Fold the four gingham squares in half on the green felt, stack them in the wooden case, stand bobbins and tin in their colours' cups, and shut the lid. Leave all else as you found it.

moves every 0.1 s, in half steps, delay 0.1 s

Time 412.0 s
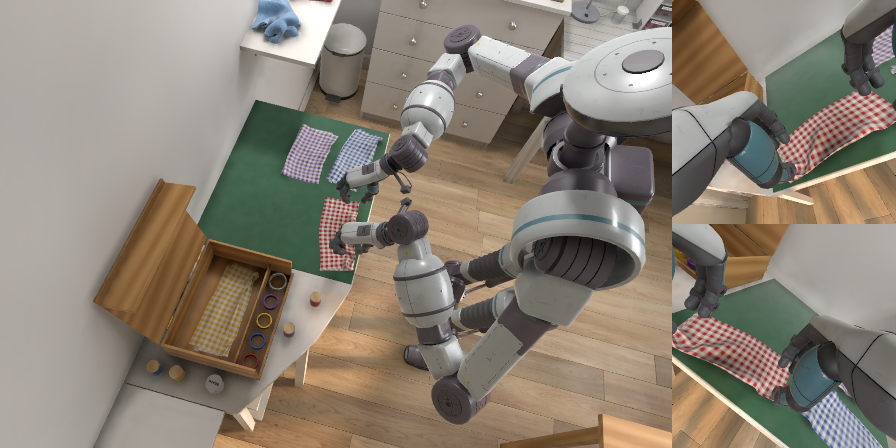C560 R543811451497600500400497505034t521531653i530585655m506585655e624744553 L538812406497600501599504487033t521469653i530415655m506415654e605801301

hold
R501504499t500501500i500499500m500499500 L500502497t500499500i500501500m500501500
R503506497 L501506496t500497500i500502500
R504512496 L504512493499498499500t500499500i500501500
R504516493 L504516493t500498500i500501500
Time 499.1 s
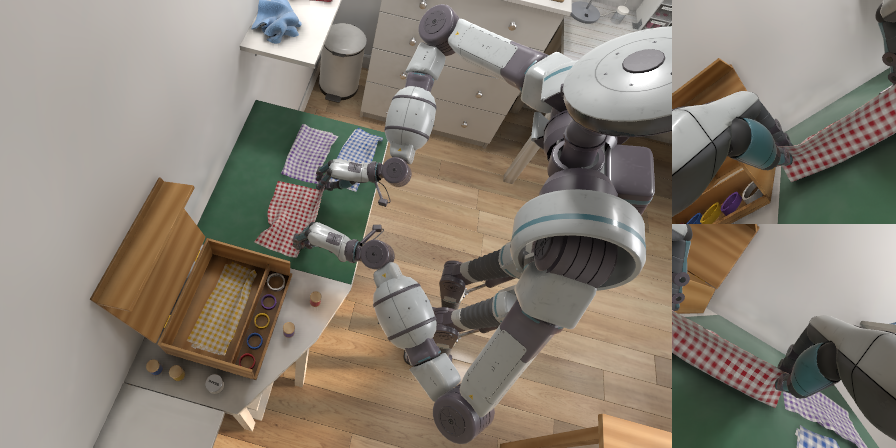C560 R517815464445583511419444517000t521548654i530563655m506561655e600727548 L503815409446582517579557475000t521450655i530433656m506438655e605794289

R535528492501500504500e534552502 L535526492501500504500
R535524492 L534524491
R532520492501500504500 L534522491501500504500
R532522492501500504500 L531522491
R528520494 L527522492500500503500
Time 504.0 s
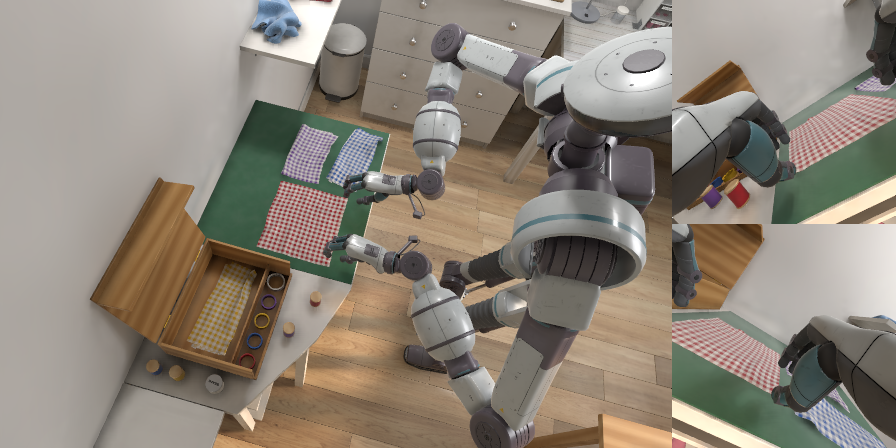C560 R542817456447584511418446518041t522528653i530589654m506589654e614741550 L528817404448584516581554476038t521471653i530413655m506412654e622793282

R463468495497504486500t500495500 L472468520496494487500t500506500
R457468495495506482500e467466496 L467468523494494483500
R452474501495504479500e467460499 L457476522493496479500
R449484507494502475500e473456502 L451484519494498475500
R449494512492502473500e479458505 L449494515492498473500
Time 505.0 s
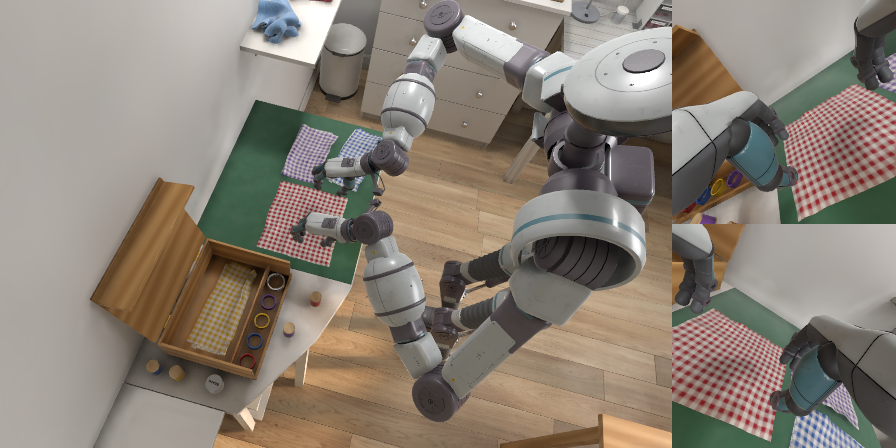C560 R519810459485599504404485525050t521523653i530593654m506593654e601722550 L506810413486599503596515476050t521477653i530407655m506407654e587796305

R454496514493500479500 L455496512495500479500
R462494511494500483500 L463498509497500483500
R476498508497500489500e484482493 L475500506497500489500
R482498505498500493500e487484496 L482498505498500493500
R492500503 L490498502
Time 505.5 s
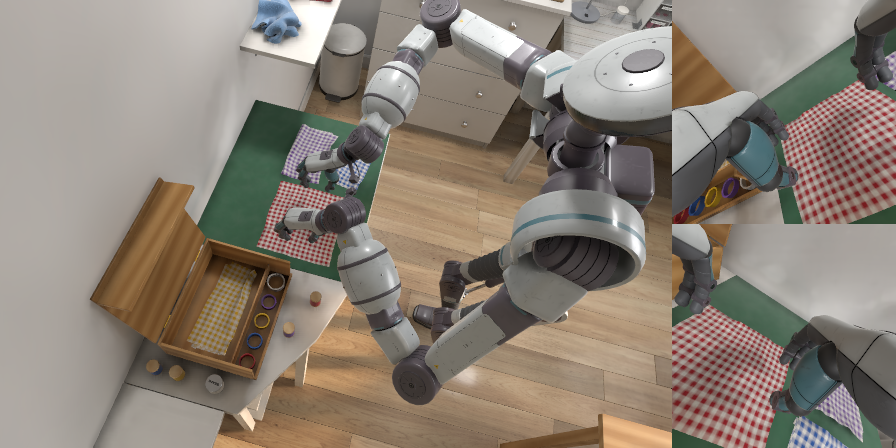C560 R510809462499600500403499525050t521523653i530593654m506593654e596716548 L498810415500600500597501475050t521477653i530407655m506407654e577794313

L496500499499500499500
hold
R500498500
hold
L500500500
hold
R500506500 L500506500
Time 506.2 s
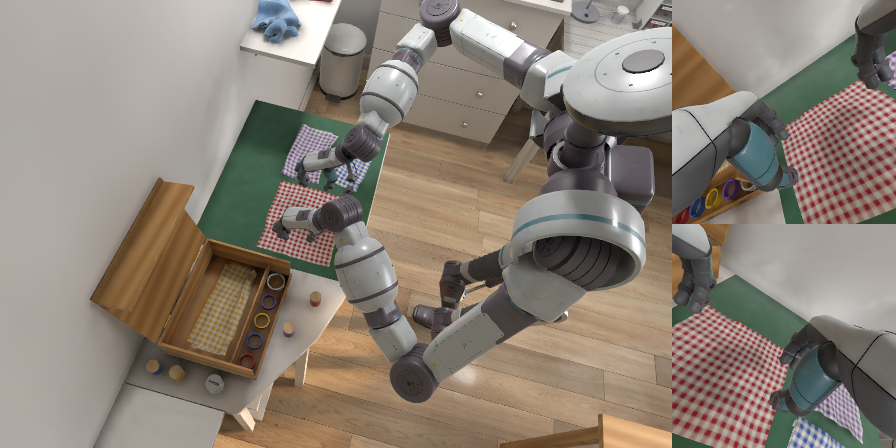C560 R510809462500600500403500525050t521523653i530593654m506593654e596716548 L498810414500600500597500475050t521477653i530407655m506407654e576794313

R500512500 L500512503
R499522501 L500522503
R496528501 L499528504
R496536501499498499500 L497536503
R496538501e494514492 L496538504
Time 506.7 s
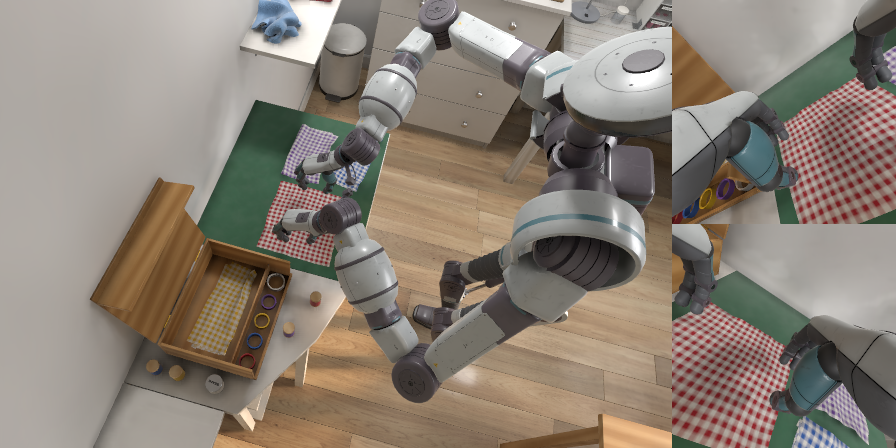C560 R510815462500600500403500525050t521523653i530593654m506593654e596719547 L498815415500600500597500475050t521477653i530407655m506407654e578795313

R496538501 L496538504501500501500
R494536500 L497538506e510504498
R496536501 L499538504e510504498
R497532500 L499534504e508504500
R497526500 L499524504e507504501
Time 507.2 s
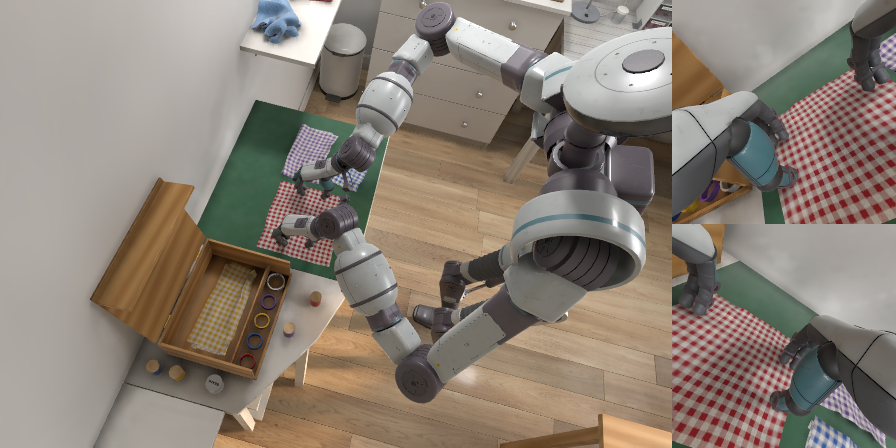C560 R508824462500600499403500524050t521523653i530593654m506593654e595724545 L497825416500600500597500475050t521477653i530407655m506407654e581796313

R499518499 L499516501
L499508501
L500504500500498500500
hold
hold
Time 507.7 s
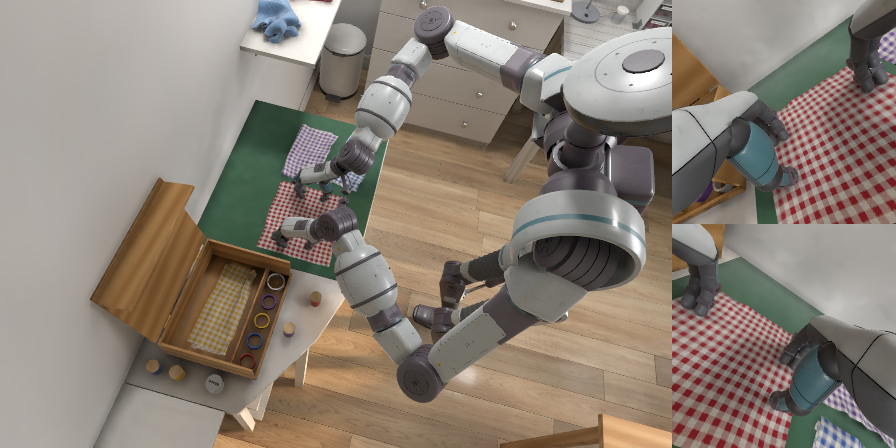C560 R508827462500600499403500524050t521523653i530593654m506593654e594725544 L497827417500600500597500476050t521477653i530407655m506407654e581797314

hold
R500502500 L500502500
R500506500 L500506500
R500508500 L500508500
R500506500 L500508500
R501508501501500499500 L500510500
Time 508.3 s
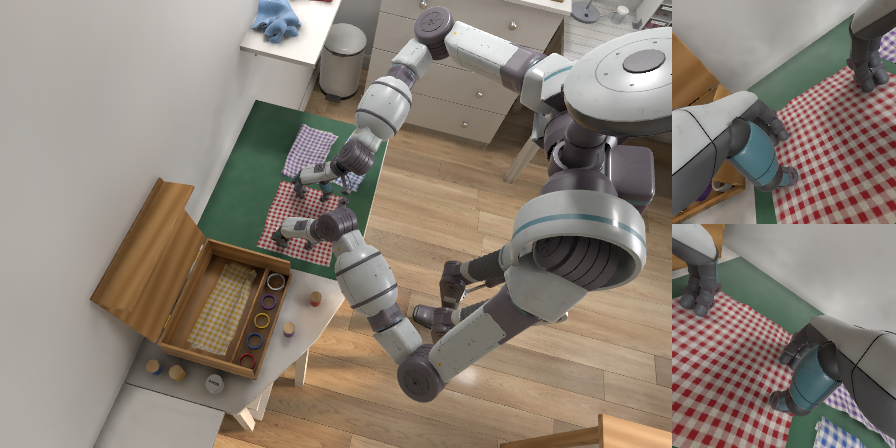C560 R508827462500600500403500524050t521523653i530593654m506593654e595725544 L497828417500600500597500476049t521477653i530407655m506407654e582797314

Rm500501501 L500508500
Lt501501500
hold
Ri500501501
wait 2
R499506501t500503500i500497500m500497500 Lt501497500i500504500m500503500
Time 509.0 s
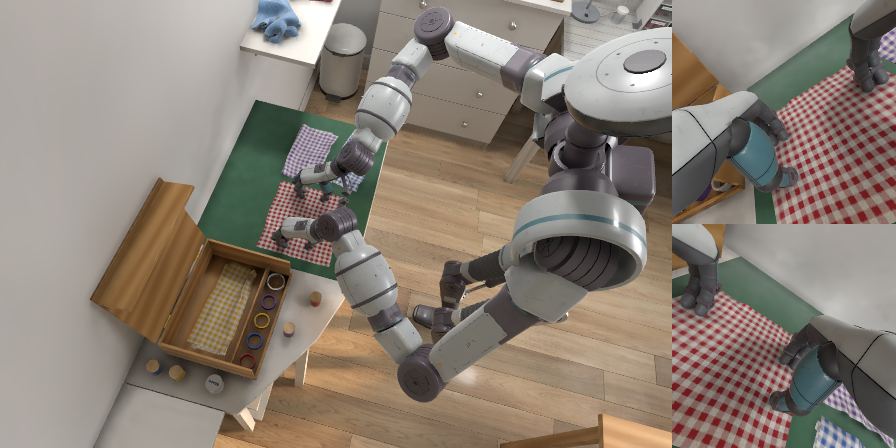C560 R508827462500600500403499524050t521523653i530593655m506593654e594726544 L497828417500600500597500476049t521477653i530407655m506407654e582797314

Rt500505500i500494500m500495500 Lt501496500i500505500m500505500
Li500505500
Rt500504500i500494500m500495500 L500506500t501495500i500506500m500505500
Rt500503500i500498499m500495500 Li500506500m500505500
Rt500503500m500495500 Li500506500m500505500
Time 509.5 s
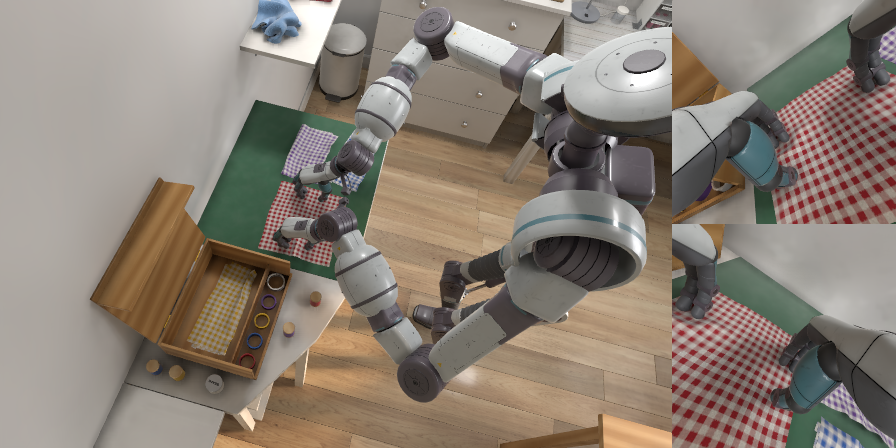C560 R508827462499600500403499524040t522528653i530590655m506587654e594726544 L497828417500600500597500476042t521476653i530413655m506413654e582797314

Rt500503500m500495500 Lt500495500i500506500m500505500
R503506500t500504500i500499500m500495500 Lt500494500i500507500m500505500
Ri500501500m500495500 Li500507500m500505500
Rt500504500m500495500 Lt501493499i500507499m500505500
Rt500504500m500495500 Lt501493499i500507499m500505500
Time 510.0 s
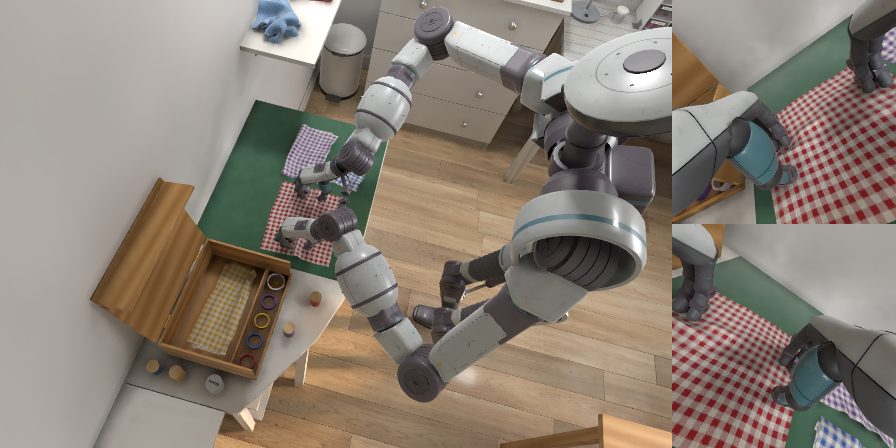C560 R508827462500600500403500524033t522532653i530590654m506582655e594725544 L497828417500600500597500476031t521473654i530422655m506421654e582797314

R501508501t499504500m499500500 Lt501493500i500507500m500505500
Rt499504500m500501500 L497508500m500505500
Rt500504500 Lt500493500i500505500m500505500
Rt500504500 L497508500t500491499i500507499m500505500
Rt500505500 Lt500490499m500505500
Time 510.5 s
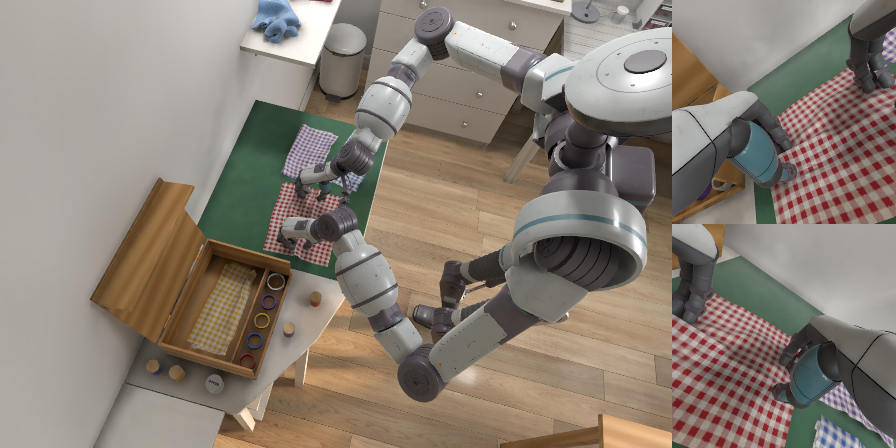C560 R508827462500600500403500524030t522536654i530590654m506582655e594725544 L497828417500600500597500476019t521470654i530431655m506429654e582797314

R499508501t499505500 Lt500490499i500505500m500505500
R499506501t499506499 L497506500t501492499i500504500m500505500
Rt500507499 Lt501492500i500505500m500505500
Rt500507499 L497508500t501492500m500505500
Lt500492500m500505500
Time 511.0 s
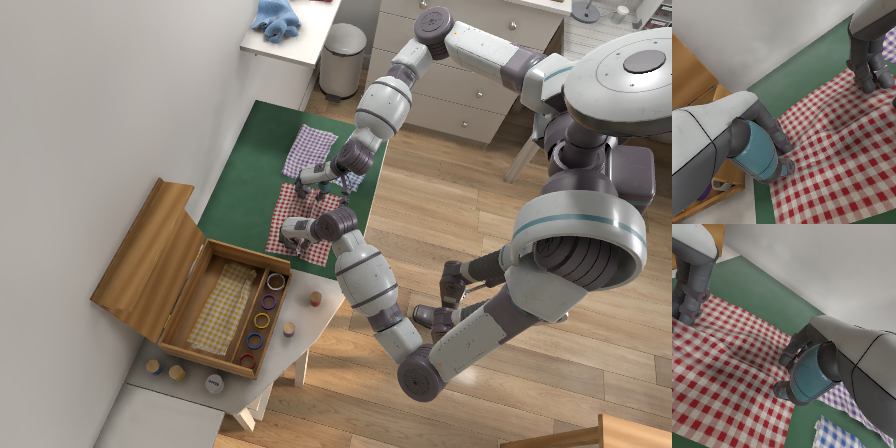C560 R508827462501600500403501524025t521541654i530590654m506581654e594725544 L497828417500600500597500476005t521463654i530438655m506436655e582797314

R499508501t500505500 Lt500489499i500502499
Rt500505500 Lt500489499
Rt500506499 L497508500t501489499
R499508501t500507499 Lt501493498
Rt500507499 Lt501490497i499504499m500502499
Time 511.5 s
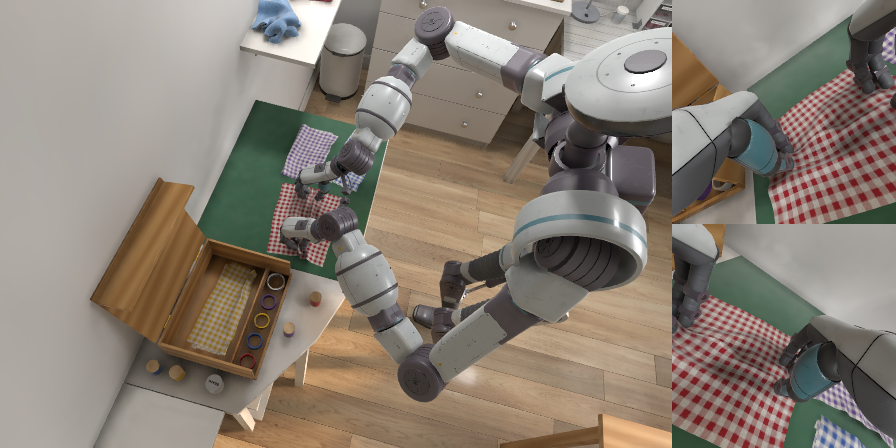C560 R509827462501600500403501524022t521543654i530590654m506582655e594725544 L497827417500600500597500476000t521457655i530438655m506439655e582797314

R497506503 Lt501486496i499507498m500503498
Rt500507499
Rt500507499
hold
Rt500506499
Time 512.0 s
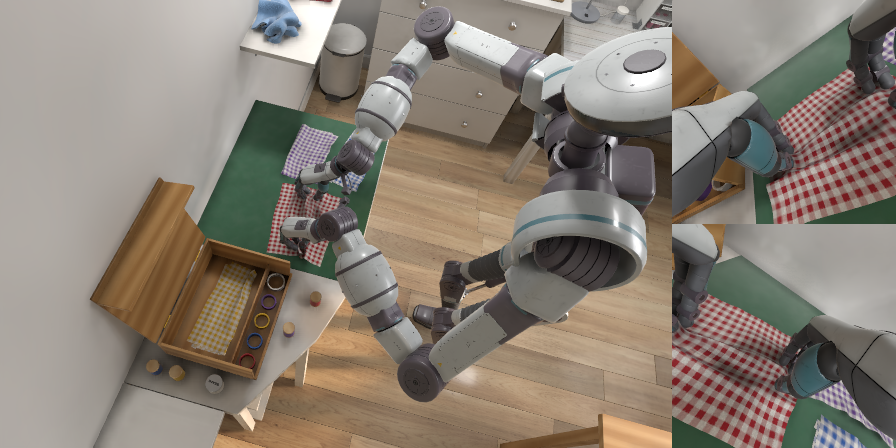C560 R509827462501600500403501524017t521548654i530590654m506582655e594725544 L497827417500600500597500476000t521456655i530439655m506440654e582797314

Rt500507499
R499508501t500505498i500498500m500498499
Rt501508497i500496499m500497499
Rt501509497i500495499m500497499
Rt501507498
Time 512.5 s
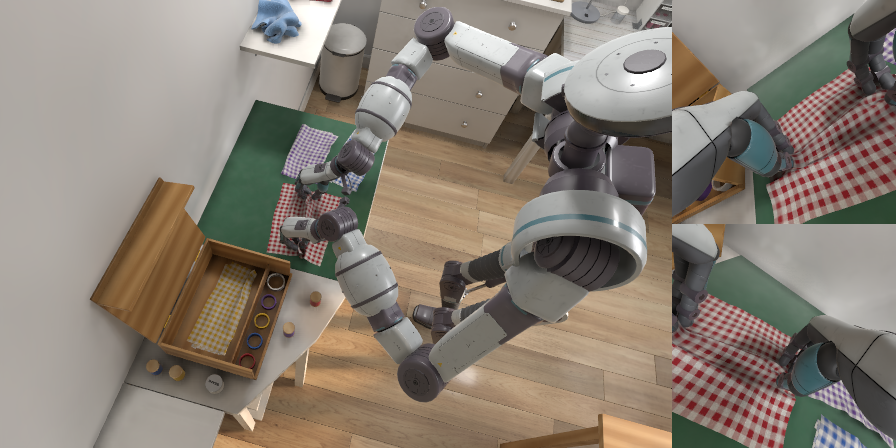C560 R508827462500600500403500524007t522556652i530588654m506579654e594726544 L497827417500600500597500476000t521456655i530439655m506440654e582797314

hold
R500506500m500499500
R500508500
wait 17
R503510500
hold
R503508500
hold
hold
hold
hold
hold
hold
L499506499
hold
hold
hold
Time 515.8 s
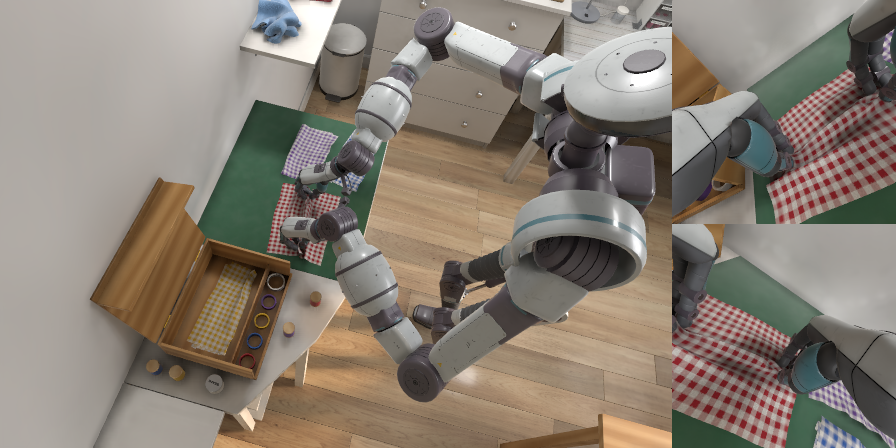C560 R508827462500600500403500524002t522560651i530586653m506578653e595726544 L497827417500600500597500476000t521456655i530439655m506440654e582797314

R501506501 L497504500
hold
R500504500 L499502499
L499502499
R503502500 L499500499
R503502500
hold
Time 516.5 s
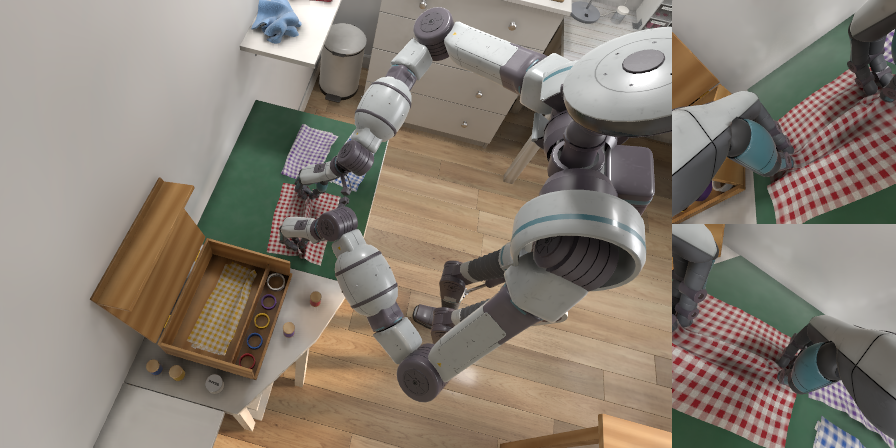C560 R508827462500600500403500524001t522560651i530585653m506578654e595726544 L497827417500600500597500476000t521456655i530438655m506440654e582797314

R500500500i500499500 L500500500
L500498500
R500500500
Rm500499500
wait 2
Rt500501500i500499500
hold
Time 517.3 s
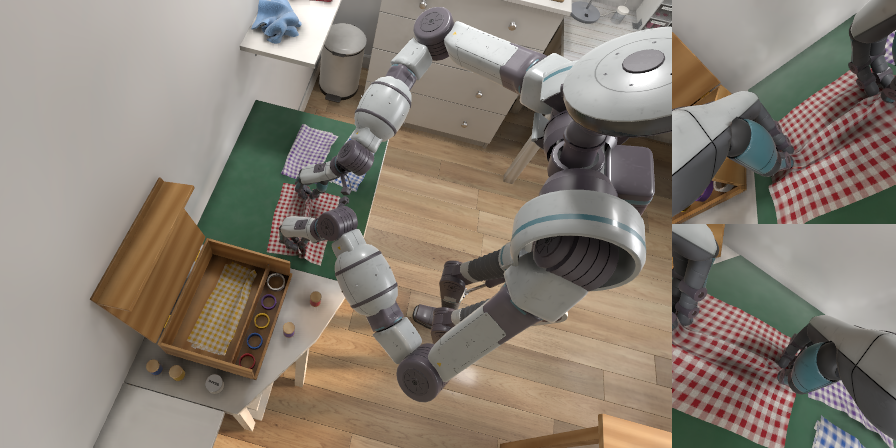C560 R508827462500600500403500524000t523561651i530584653m506577654e595726544 L497827417500600500597500476000t521456654i530438655m506440654e582797314

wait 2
R500498500 L500498500
R500494500 L500496500
R500488500 L500490500
R500484500 L501484499
R500478500 L500476500
R501472499 L500474500
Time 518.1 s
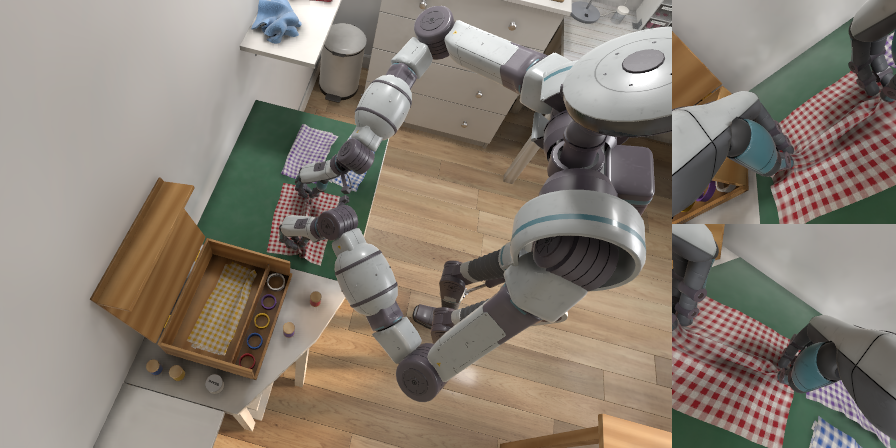C560 R508824462500600500403500524000t522561651i530584653m506577654e595724545 L497824417500600500597500476000t521455654i530438655m506440654e581797314

R501474499t499494502i500501501m500499501e500482506 L500478500
Rt499495502i500499501m500497501 L501488499
Rt499492502m500496501
Ri500497500m500495500
Ri500496500m500495500
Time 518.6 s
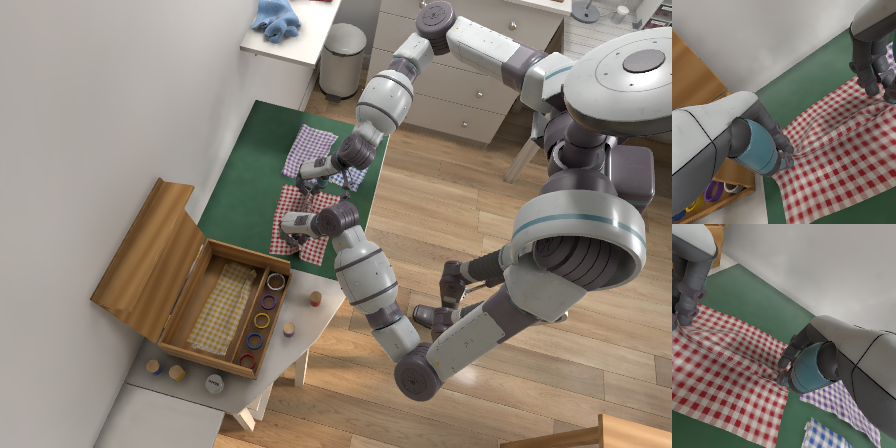C560 R508820462501600500403501524004t521555653i530583654m506574655e595722546 L497820416500600500597500476000t521455654i530438655m506440654e580796314

Ri500496500m500495499
Rt500499500i500496500m500495500
Rt500495500i500491500m500501500
Rt500489500i500495500m500506500
Rt500487500i500501500m500510500
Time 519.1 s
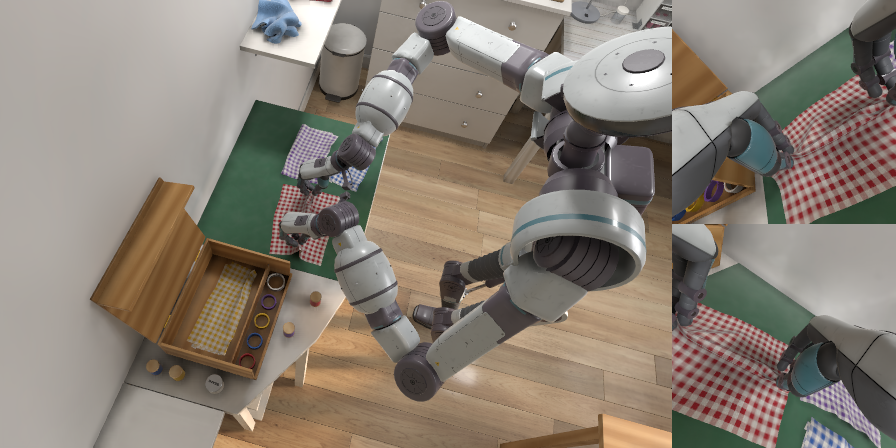C560 R508820462501600500403501524002t521550653i530575655m506569654e595722545 L497820417500600500597500476000t521455654i530438655m506440654e580796314

R497502500t500486500i500508500m500511500
R497502500500500503500t500488500i500511500m500511500
R494502500t500488500i500511500m500511500
hold
R494502500501500501500
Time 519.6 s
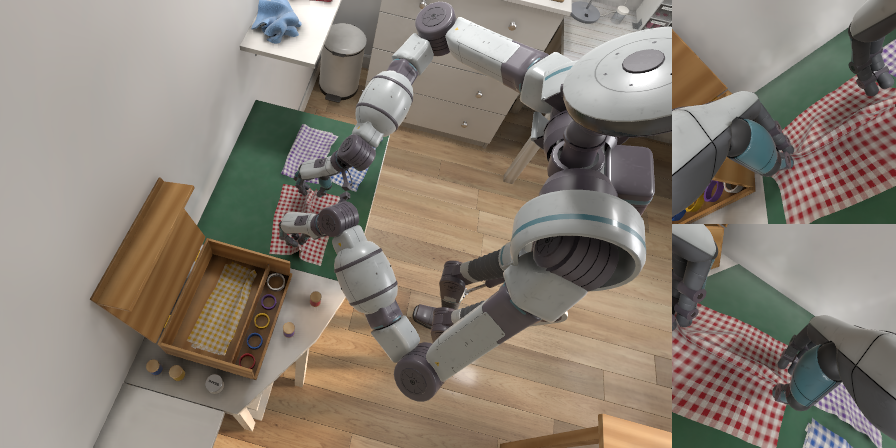C560 R507821462499600500403499524035t521531653i530586654m506586654e595723545 L497820417500600500597500476000t521455654i530438655m506440654e580796314

hold
R497502500
R499502501499500501500
hold
R500502500
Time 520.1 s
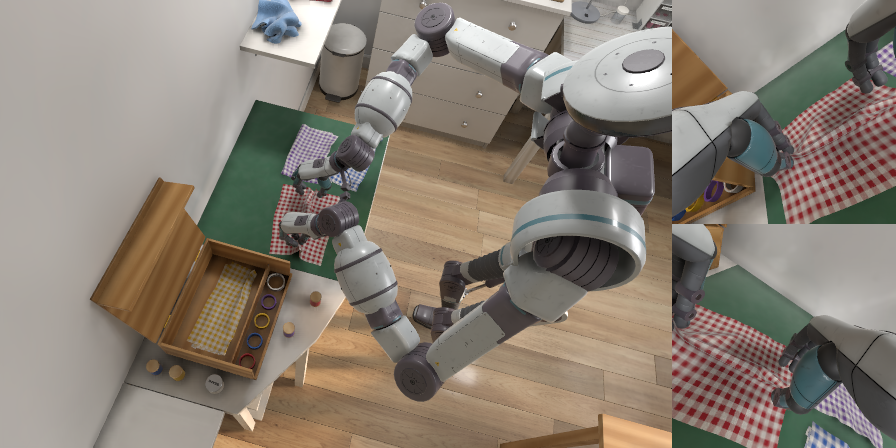C560 R507821462498600500403498524040t521528653i530588654m506588654e595723545 L497820416500600500597500476000t521455654i530438655m506440654e580796314

hold
hold
R500504500
R500508500
R500512500
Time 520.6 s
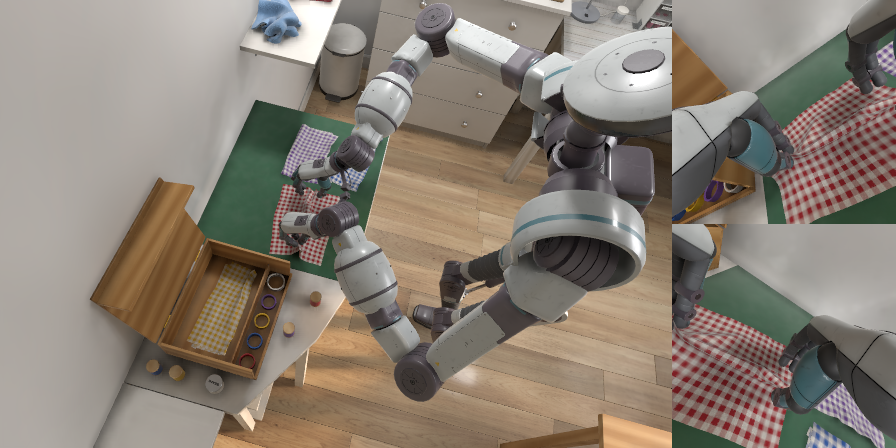C560 R507822462498600500403498524040t521528653i530588654m506588654e595724545 L497820416500600500597500476000t521455654i530438655m506440654e580796314

R499514499501500501500
R497516500
R497518500
R499516501
R500512500
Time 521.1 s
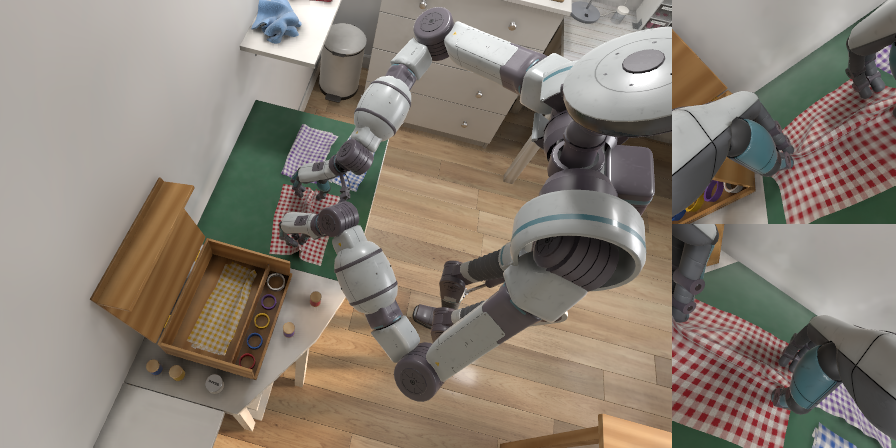C560 R506826462498600501403498524040t521528653i530588654m506588654e595726544 L497820416500600500597500476000t521455654i530438655m506440654e580796314

hold
hold
hold
R500502500
hold
R500504500
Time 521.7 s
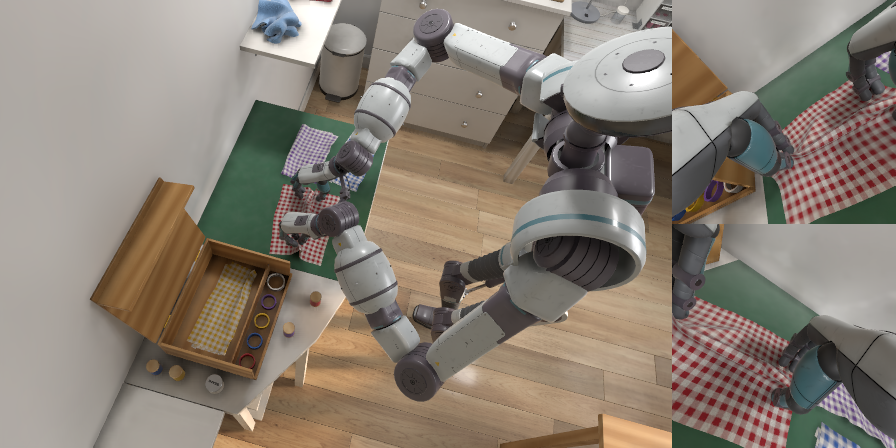C560 R506827462498600501403498524040t521528653i530588654m506588654e595727544 L497820417500600500597500476000t521455654i530438655m506440654e580796314

R500504500
R500506500
hold
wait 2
Rt501496500i500504500m500504500
Rt501491500i500507500m500507500
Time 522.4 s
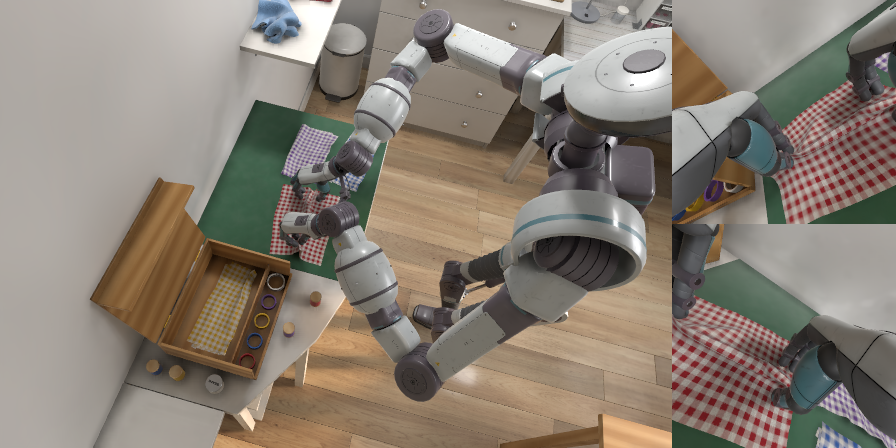C560 R506827462498600500403498524040t521528653i530588654m506588654e595727544 L497821416500600500597500476000t521455654i530438655m506440654e580796314

Rt501486500i500510500m500510500
Rt501481500i500511500m500511500
R503504500t501479500i500510500m500510500
Rt501482500i500506500
Rt501487500
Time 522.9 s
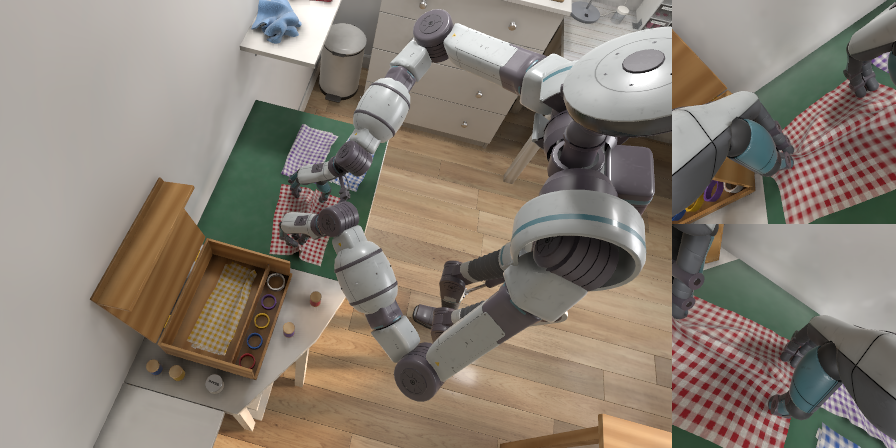C560 R506827462498600501403498524071t522511653i530603654m506603654e595727544 L497821416500600500597500476000t521455654i530438655m506440654e580796314

hold
Rt500497500i500499500
Rt499507501i500497500m500499500
Rt499512501i500494500m500497500
Rt500512500
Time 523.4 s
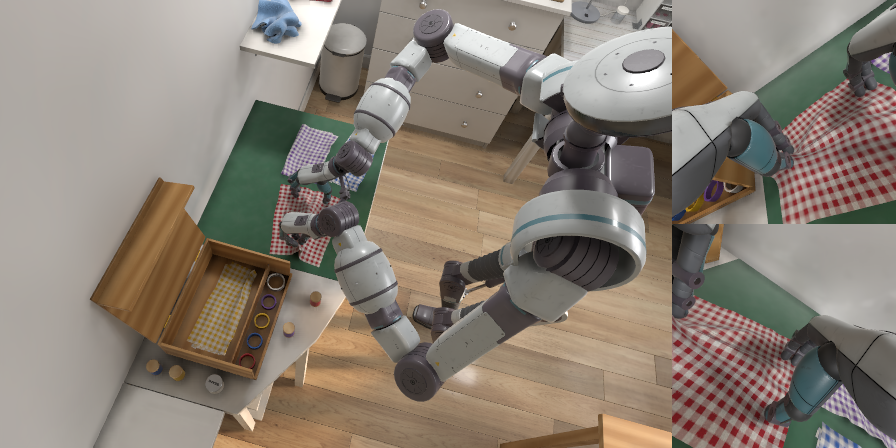C560 R506827462498600500403498524078t522505653i530602654m506604654e595727544 L497820416500600500597500476000t521455654i530438655m506440654e580796314

R499506501t500511500
Rt500509500i500498500m500498500
R499504501i500498500m500497500
R499504501501500501500t500506500i500499500m500498500
Rt500504500
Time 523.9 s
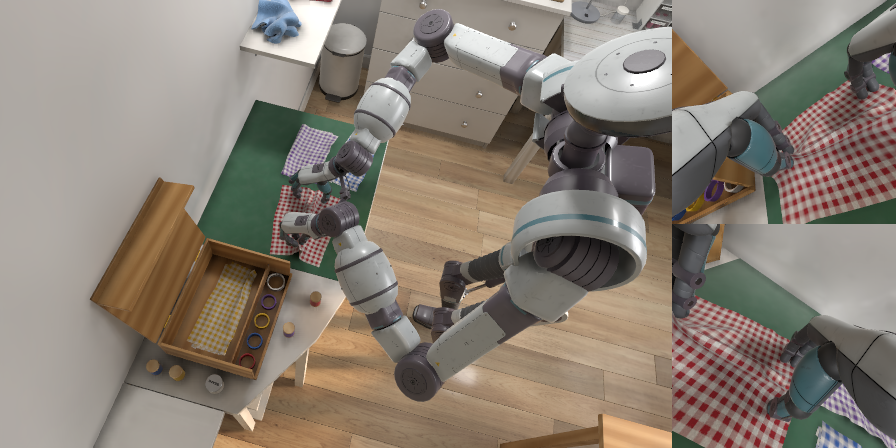C560 R506827462499600501403499524066t522512653i530597655m506599654e594727544 L497820416500600500597500476000t521455654i530438655m506440654e580796314

Rm500499500
hold
Rt500503500
hold
R499504501
Rt500502500
Ri500501500
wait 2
R499504501500500500500
hold
R499504501499500499500
R499504501500500497500
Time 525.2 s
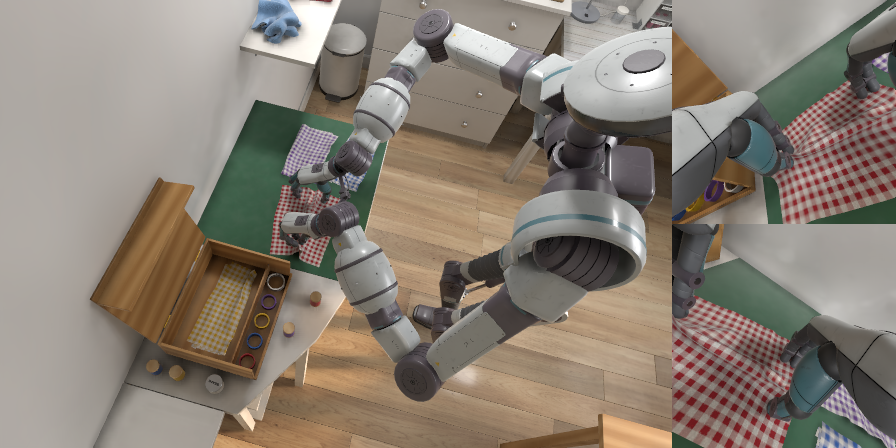C560 R506827462499600500403499524066t522511653i530598654m506598654e594727544 L497820416500600500597500476000t521455654i530438655m506440654e580796314

R499504501500500497500
hold
R501504501t500501500
hold
Ri500499500
hold
Rt500499500i500501500m500502501
Rt500494500i500508501m500508501
Rt500489500i500515500m500515501
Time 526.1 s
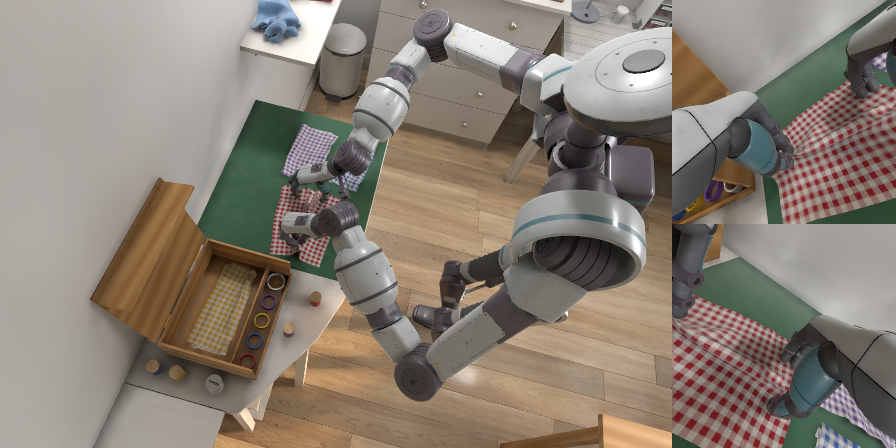C560 R506827462500600500403500524064t522514653i530598655m506598654e594727543 L497820416500600500597500476000t521455654i530438655m506440654e580796314

Rt500488500i500516500m499517501
Ri500514499m499516500
Ri500505500m499514500
Rm500512500
Rm500509500
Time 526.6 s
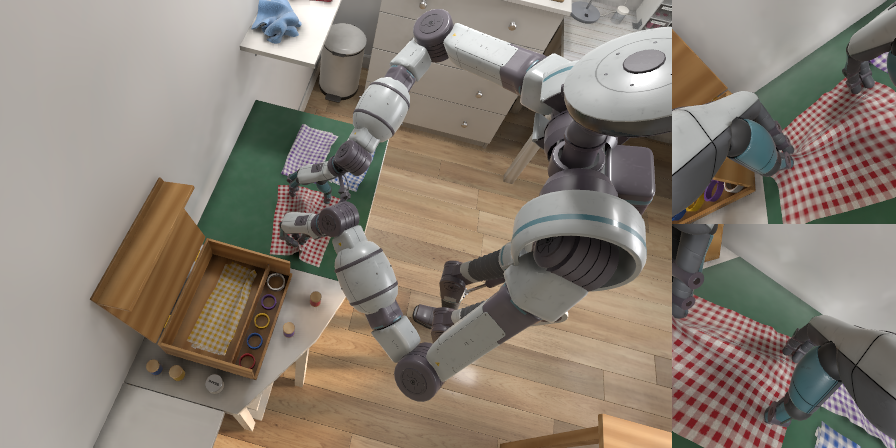C560 R506827462500600500403500524094t522501653i530616655m505614654e594727543 L497820416500600500597500476000t521455654i530438655m506440654e580796314

Rm500507500
hold
Rm500504501
Rm500502501
R500506500
Rm500501501
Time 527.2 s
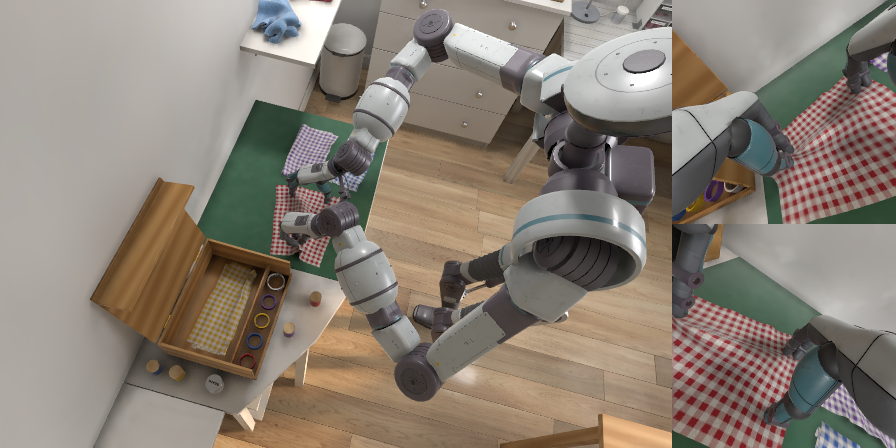C560 R506827462499600501403499524096t522501653i530615655m506618655e594727543 L497820416500600500597500476000t521455654i530438655m506440654e580796314

hold
R499504501m500500501
hold
R500506500m500499500
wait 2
R500496500499500499500m501498501
R500494500
R497490500m500498500
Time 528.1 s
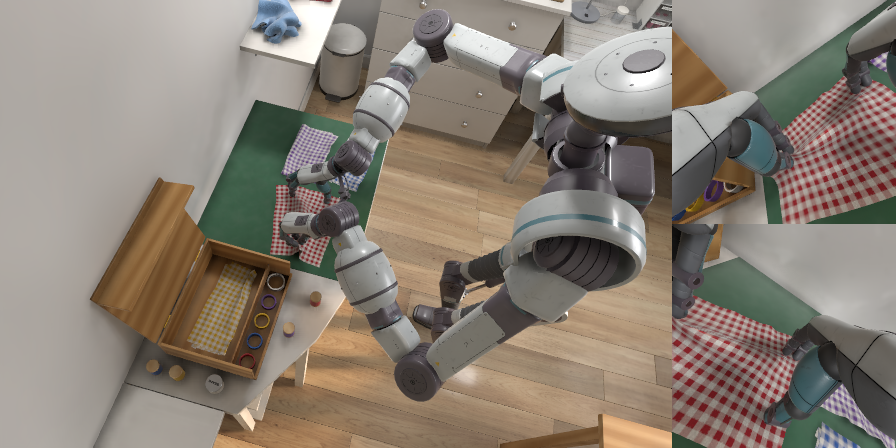C560 R506827462500600500403499524095t522501653i530615655m506617655e594727544 L497821416500600500597500476000t521455654i530438655m506440654e580796314

R497488500
hold
R500496500
hold
R500500500
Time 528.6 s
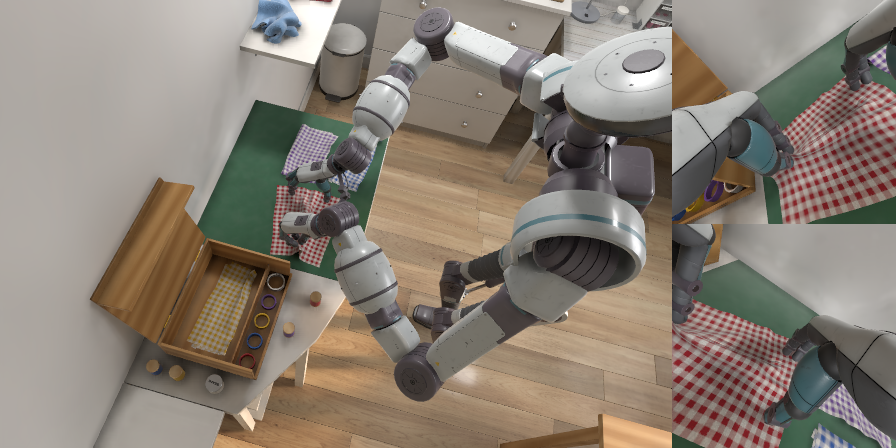C560 R506825462500600500403500524094t522501653i530615655m506615655e594726544 L497820417500600500597500476000t521455654i530438655m506440654e580796314

Rt500501500m500498500
Rt500504500i500496500m500495500
Rt500508500i500492500m500492500
Rt500510500i500490500m500490500
Rt500511500i500489500m500489500
Rt500510500i500489500m500489500
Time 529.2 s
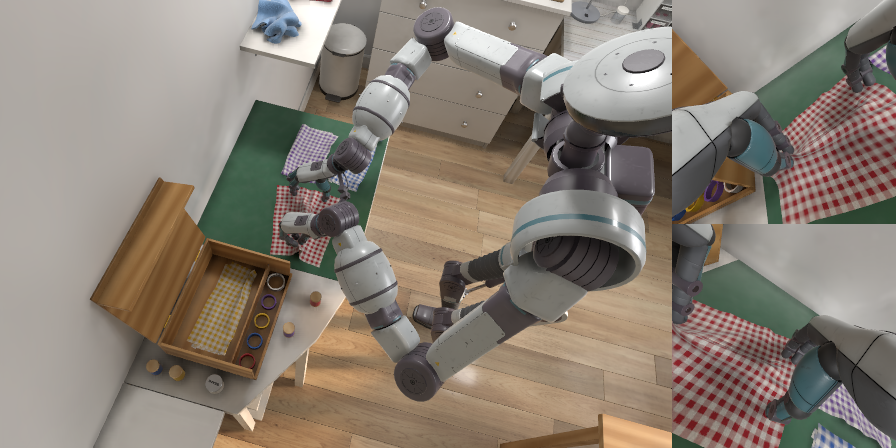C560 R506825462500600500403500524074t522511653i530605655m506604655e594726544 L497820417500600500597500476000t521455654i530438655m506440654e580796314

Rt500510500i500489500m500489500
Rt499509500i500489500m500490500
Rt499509500i500495500m500495500
Rt500498500m500499500
Rt500502499i500496499m500497499
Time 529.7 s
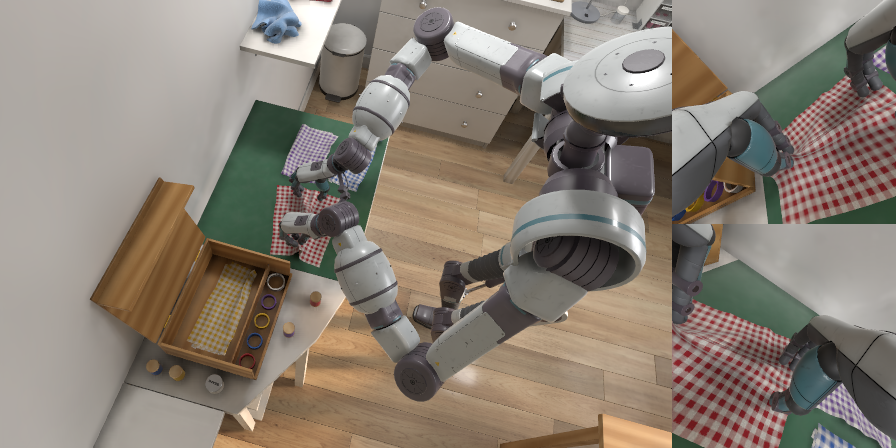C560 R506825462500600500403500524049t521523654i530592655m506592655e594726544 L497820417500600500597500476000t521455654i530438655m506440654e580796314

Rt500500499i500498500m500498500
Rt500501500i500499500m500499500
Rt500503500i500498500m500499500
Rt500501500i500499500m500499500
Rm500499500
Rt500504500i500498500m500499500
Rt500502500i500501500m500501500
hold
